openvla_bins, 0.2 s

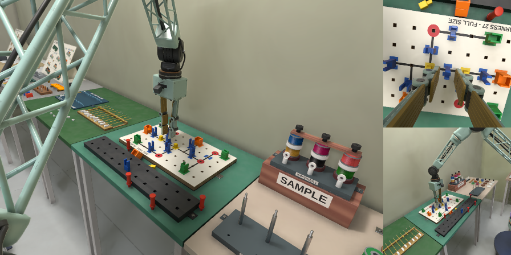R -101 14 1036, -7 90 43, -74 -34 59, 34. Base. Camera 530, 7 -90 -43

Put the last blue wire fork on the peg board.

121 125 111 128 128 128 50 128 128 128
